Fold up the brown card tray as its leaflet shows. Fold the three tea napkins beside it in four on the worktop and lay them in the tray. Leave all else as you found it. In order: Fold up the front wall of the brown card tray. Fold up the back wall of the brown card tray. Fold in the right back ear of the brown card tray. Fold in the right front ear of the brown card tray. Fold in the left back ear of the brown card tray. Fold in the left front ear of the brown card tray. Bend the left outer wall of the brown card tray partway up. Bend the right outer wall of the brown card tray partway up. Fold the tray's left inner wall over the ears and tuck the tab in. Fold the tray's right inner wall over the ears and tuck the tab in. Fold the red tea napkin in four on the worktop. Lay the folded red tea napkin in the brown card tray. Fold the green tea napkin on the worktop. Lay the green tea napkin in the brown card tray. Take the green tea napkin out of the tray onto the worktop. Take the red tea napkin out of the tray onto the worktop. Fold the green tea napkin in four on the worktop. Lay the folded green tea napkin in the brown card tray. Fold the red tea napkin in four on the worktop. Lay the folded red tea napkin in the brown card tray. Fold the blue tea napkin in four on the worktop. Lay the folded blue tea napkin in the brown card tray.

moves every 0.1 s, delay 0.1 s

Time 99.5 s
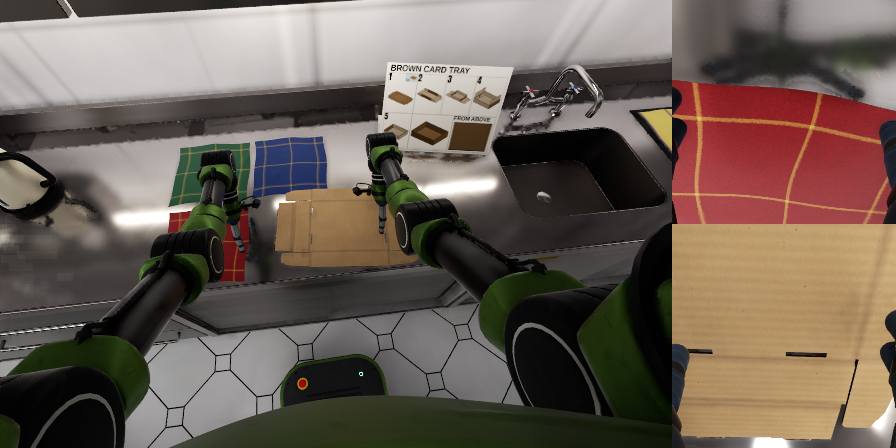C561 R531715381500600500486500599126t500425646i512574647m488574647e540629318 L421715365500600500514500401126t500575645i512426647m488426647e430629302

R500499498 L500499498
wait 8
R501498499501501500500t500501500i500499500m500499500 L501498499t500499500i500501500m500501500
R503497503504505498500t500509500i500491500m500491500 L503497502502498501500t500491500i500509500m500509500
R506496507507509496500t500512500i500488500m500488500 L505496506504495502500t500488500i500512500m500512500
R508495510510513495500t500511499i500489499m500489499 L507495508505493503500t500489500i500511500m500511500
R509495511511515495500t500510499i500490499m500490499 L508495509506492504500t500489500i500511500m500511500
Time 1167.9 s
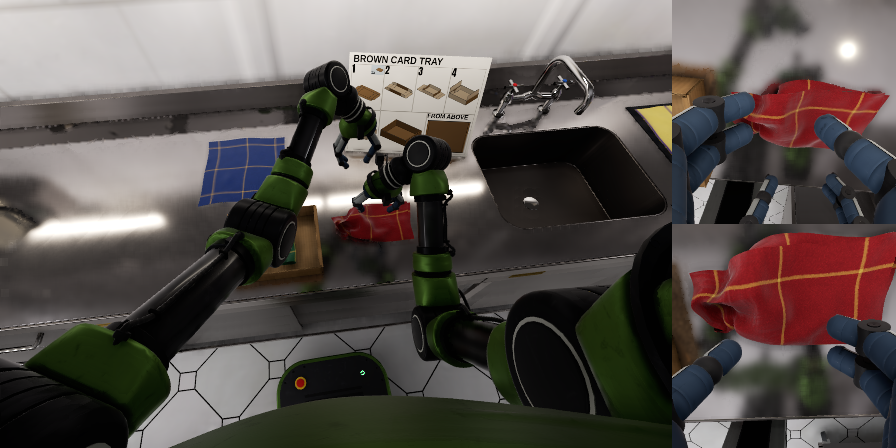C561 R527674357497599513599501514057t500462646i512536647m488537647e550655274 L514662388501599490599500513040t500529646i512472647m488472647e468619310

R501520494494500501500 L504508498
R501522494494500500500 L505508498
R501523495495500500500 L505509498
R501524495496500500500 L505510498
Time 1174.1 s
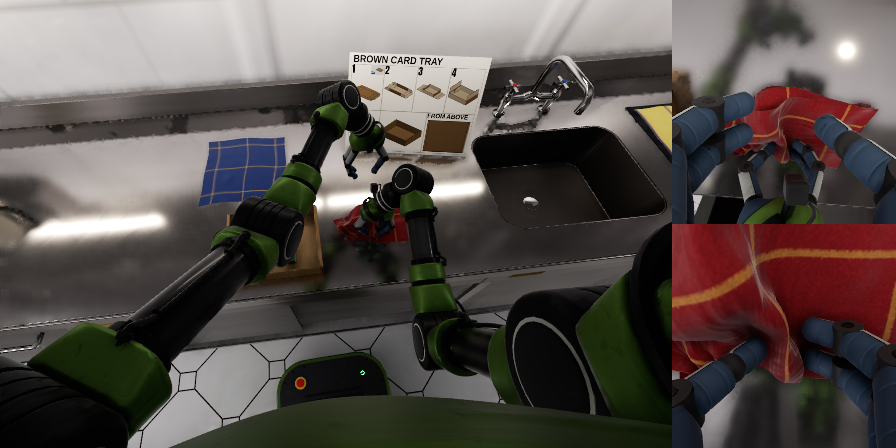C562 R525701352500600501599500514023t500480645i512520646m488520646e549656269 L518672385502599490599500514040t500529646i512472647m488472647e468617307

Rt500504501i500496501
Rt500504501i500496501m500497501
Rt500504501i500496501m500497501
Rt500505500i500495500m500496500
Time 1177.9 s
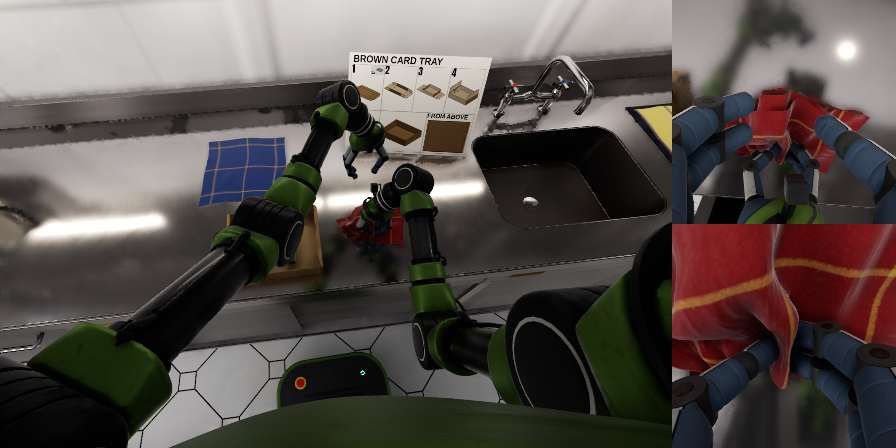C562 R525701352500600500599500514002t500489645i512508646m488507646e549656269 L518672385502599490599500514040t500529646i512472647m488472647e469617307

hold
R499500499501500500500 L499499499
R499498498503500500500 L499498499
R499495498505500501500 L499496499
R500492498506500501500 L500495499
R500489499507500501500 L500495498499500500500
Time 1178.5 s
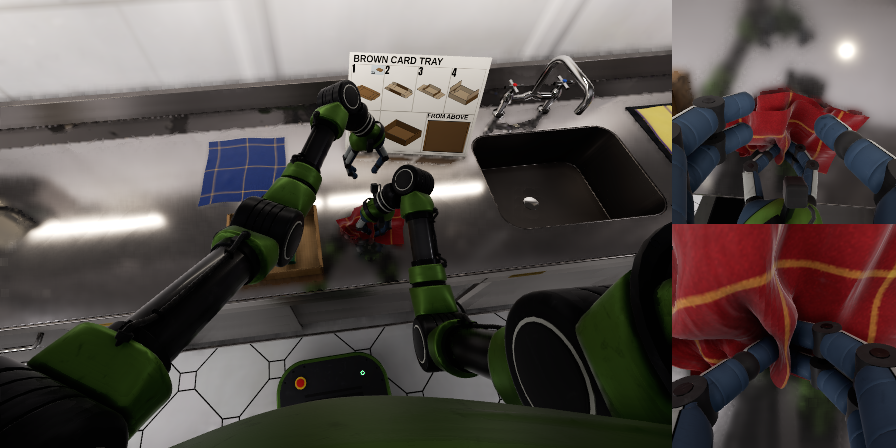C561 R527701354500600502599500514001t500489645i512508646m488506646e550656269 L520672387502599490599500513040t500529646i512472647m488472647e471617310

R500487498507500501500i500493498m500493497 L500495498
R499486498508500501500 L500494498
R499484498508500501500 L500494499
R499484498509500501500 L500493499
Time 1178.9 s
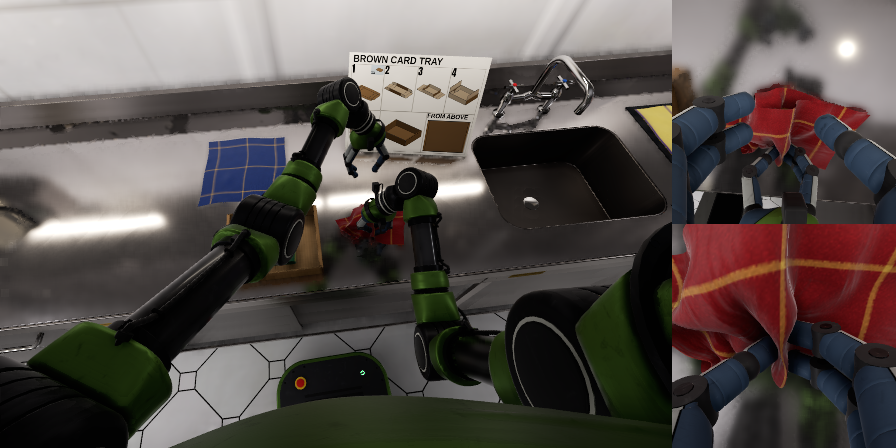C561 R527698354499600510599500514001t500489645i512507646m488506646e551657266 L521671387501599489599500513040t500529646i512472647m488472647e471617310

R499483498509500501500 L500493499499500500500
R499482498510500501500 L500493499
R499481498510500502500 L500493499
R500481498510500502500 L500493499
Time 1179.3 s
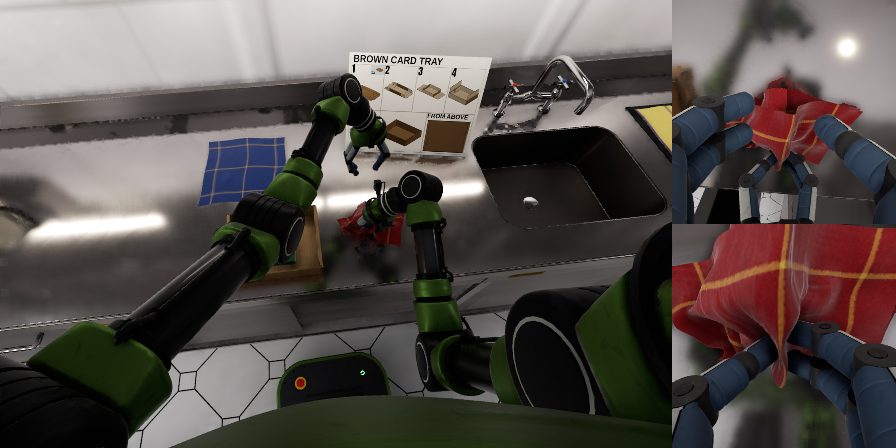C561 R527693354498598519599500514001t500489645i512507646m488506646e551657261 L521669387501599488599500513040t500529646i512472647m488472647e471615311

R500481498510500502500 L500493499499500499500
R500483498509500501500 L500493499
R499484498509500501500 L500494499
R499485498508500501500 L500495498
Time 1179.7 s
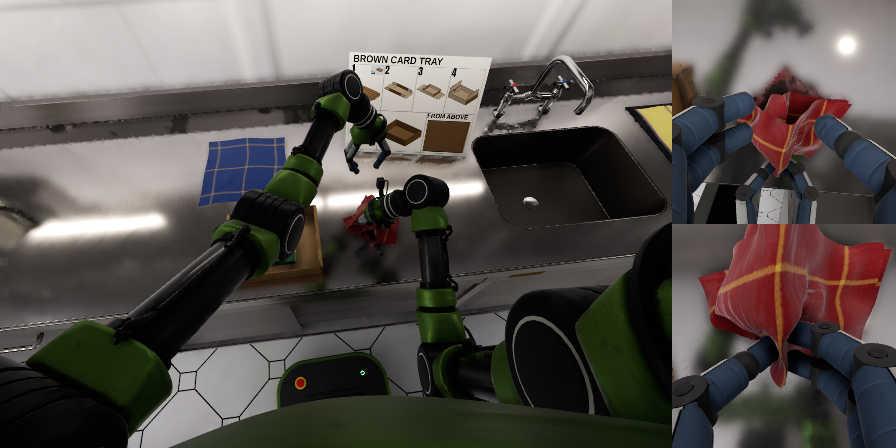C561 R527687354496595530599500514001t500489645i512507646m488506646e551658257 L521667388502599487599500513040t500529646i512472647m488472647e471614312

R499487498507500501500 L500495498
R499488498506500501500 L500495498499500500500
R499489499505500501500
L499497499
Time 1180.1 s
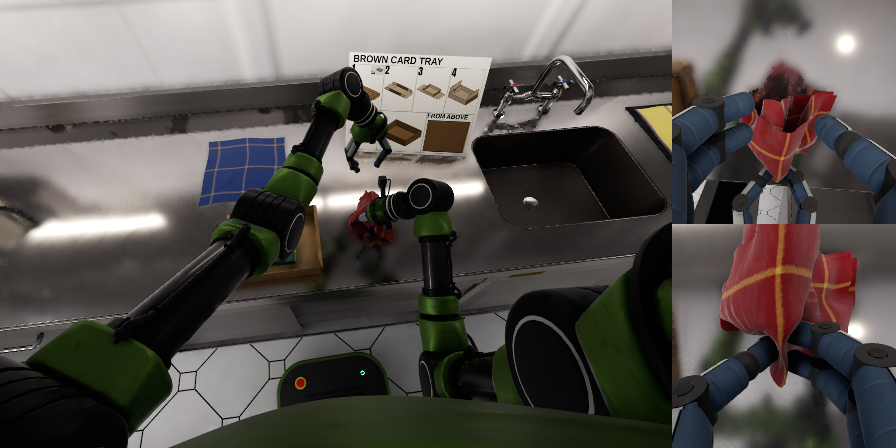C561 R527683354495593537599500514001t500489645i512507646m488506646e551658253 L522666388502599487599500513040t500529646i512472647m488472647e471614312

R500495499502500500500
hold
hold
hold
